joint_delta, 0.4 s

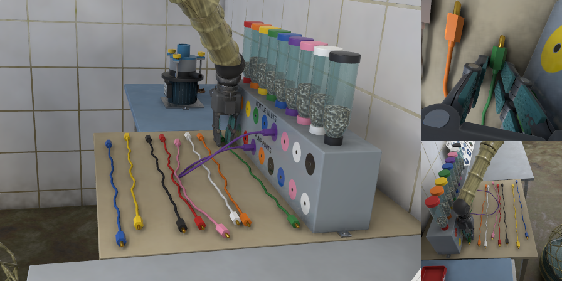R joints 88 9 53 65 -72 -53 -34, 864 29 20, 0 6 -100, 99 -10 0, 23. Torso joints 808. Base. Camera 327 -1335 503, 32 89 -32, 94 -32 5

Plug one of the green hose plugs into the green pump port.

R510503499510503498503492
